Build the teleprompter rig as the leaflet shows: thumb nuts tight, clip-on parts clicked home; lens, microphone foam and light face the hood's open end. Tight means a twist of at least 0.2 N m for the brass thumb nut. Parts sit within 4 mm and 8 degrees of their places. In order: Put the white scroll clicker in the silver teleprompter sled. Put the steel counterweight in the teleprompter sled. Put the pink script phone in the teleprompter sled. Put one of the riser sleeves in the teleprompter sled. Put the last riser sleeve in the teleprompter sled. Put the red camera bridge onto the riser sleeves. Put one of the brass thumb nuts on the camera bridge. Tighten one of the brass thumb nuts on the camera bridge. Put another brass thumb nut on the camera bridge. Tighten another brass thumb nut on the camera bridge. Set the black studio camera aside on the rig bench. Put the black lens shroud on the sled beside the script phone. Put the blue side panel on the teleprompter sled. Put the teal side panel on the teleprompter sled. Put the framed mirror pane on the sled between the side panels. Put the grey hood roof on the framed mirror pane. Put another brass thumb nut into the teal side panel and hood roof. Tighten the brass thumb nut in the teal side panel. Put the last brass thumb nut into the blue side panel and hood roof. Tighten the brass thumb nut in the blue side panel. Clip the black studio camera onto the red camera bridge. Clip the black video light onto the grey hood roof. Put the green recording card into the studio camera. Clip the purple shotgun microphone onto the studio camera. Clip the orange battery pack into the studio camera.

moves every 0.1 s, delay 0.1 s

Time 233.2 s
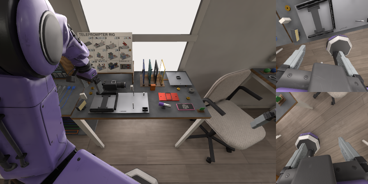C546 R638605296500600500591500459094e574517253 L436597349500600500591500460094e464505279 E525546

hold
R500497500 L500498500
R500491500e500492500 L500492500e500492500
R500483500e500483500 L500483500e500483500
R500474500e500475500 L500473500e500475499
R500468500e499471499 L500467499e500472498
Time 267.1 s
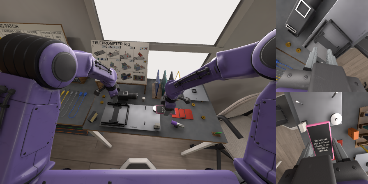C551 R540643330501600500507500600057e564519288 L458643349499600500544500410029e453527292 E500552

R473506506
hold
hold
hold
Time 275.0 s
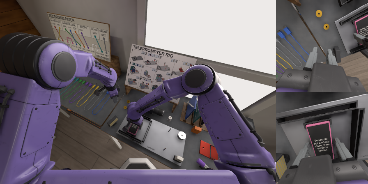C551 R494674315500600500591500458071e548555307 L458643349499600500544500410029e453527292 E500552

hold
R500497500
R501486500500501500500
R504471502500502500500e514481497
R516457509498507500500e530472496
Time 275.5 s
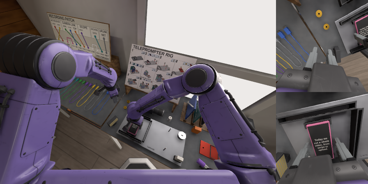C551 R494672315500600500591500458071e548554306 L458643348499600500544500410029e453527291 E500552

R529448517497513501500e546468493
R542445524496519502500e557466489
R550447527495523503473e563470485
R554449528495525504500e564475481
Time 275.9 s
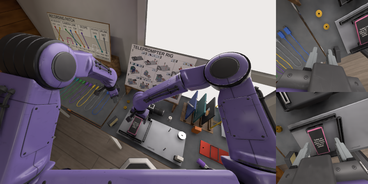C551 R503656320498600498584500445069e560544305 L458643349499600500544500410029e453527292 E500552

R556451528495526504500e563479477
R557452527495527504500e560482473
R558452527495527504500e557485470
R559452526495527505500
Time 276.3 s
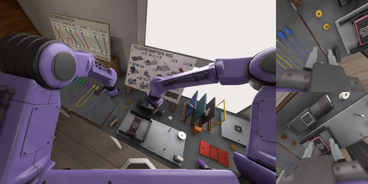C551 R521640330492600494564501424044e581537298 L458643349499600500544500410029e453527292 E500552

R560452525496527505500
R560452523496527506500e544492464
R560451522497527506500e540494463
R560451521497527506500e537497464
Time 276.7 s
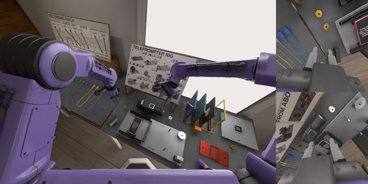C551 R540624338484598493539500408044e597533287 L458643349499600500544500410029e453527292 E500552

R561451520498527506500e532498465
R562451519498527506500e528499466
R563453518499527506500e524500468
R567460517499529506500e523503470
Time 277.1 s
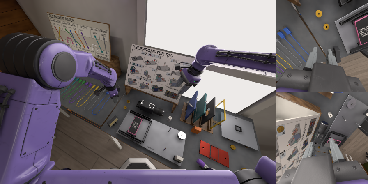C551 R559608345475597498510500400044e609532276 L458643349499600500544500410029e453527292 E500552

R571469516500531506500e522507472
R575476515501532507500e522511473
R578480514502533507500e521513474
R579481513502533507500e519513475
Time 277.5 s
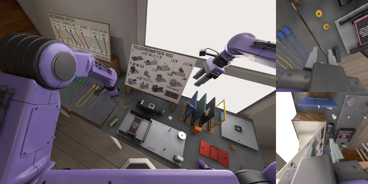C551 R581598350468595508476500403044e616534266 L458643349499600500544500410029e453527292 E500552

R580481511503533506500e517513477
R580482508503533506500e514512479
R581482506504533506500e512511480
R582482504505533505500e511511482
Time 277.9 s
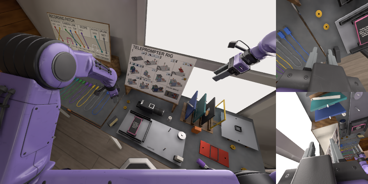C551 R606591354466591523443500418044e622538258 L458643349499600500544500410029e453527292 E500552

R583482502505533505500e509510484
R583484500506533504500e508510486
R582489498506532503500e508512488
R573506496505528502500e509517489
